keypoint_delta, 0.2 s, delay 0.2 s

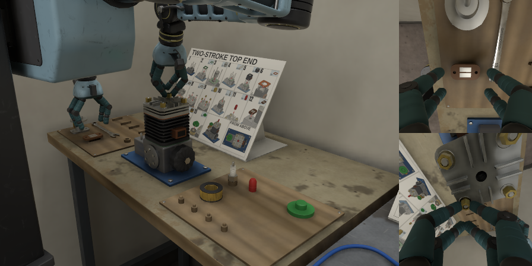R -87 217 944, -12 95 28, -93 -1 -37, 7, tips 18 -11 130, 19 12 130, -19 4 131, -19 -6 130. L -341 349 1067, 0 100 0, 76 0 65, 64, tips 18 40 131, 19 -40 131, -19 -40 131, -19 40 131. Base. Camera 412, 0 34 94, 100 0 0

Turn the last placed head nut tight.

R485499499548499484561499519t500512495i500480490m500480488r500518489 L500500500503500503497500497t500500500i500500500m500500500r500500500 B500500500
